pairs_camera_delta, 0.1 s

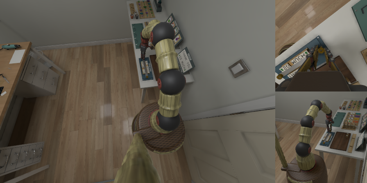R 67 -392 1040, 0 36 93, 42 -85 33, 23. Base. Camera 873, 0 -37 -93

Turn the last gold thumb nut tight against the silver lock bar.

position x=+0 y=+0 z=+0 rotation rx=-0.1 ry=+10.4 rz=+27.6 grip=-9 | base forward=+0 left=+0 turn_left=+0.0
